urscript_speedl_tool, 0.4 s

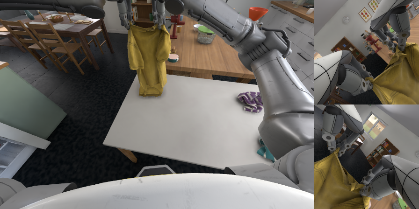R 6 155 559, -2 95 30, -42 -28 86, 1, tips 17 40 136, 25 57 136, 7 57 137, -11 51 132. L -124 153 545, -2 95 31, -27 29 -92, 0, tips 17 -44 135, 27 -57 137, 6 -48 133, -11 -51 132. Base. Camera 1411, 0 80 60, 100 0 0

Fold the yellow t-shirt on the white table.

speedl(in_tool([0.013, -0.061, -0.037, 0.10, 0.05, 0.01]), a=5) # right
rq_move(255) # right
set_thumb([0.000, 0.000, 0.000]) # right
set_index([0.000, 0.000, 0.000]) # right
set_middle([0.000, 0.000, 0.000]) # right
set_ring([0.000, 0.000, 0.000]) # right
speedl(in_tool([0.042, 0.055, -0.033, -0.11, 0.04, 0.00]), a=5) # left
rq_move(255) # left
set_thumb([0.000, 0.000, 0.000]) # left
set_index([0.000, 0.000, 0.000]) # left
set_middle([0.000, 0.000, 0.000]) # left
set_ring([0.000, 0.000, 0.000]) # left
set_base([0.000, 0.000, 0.000])
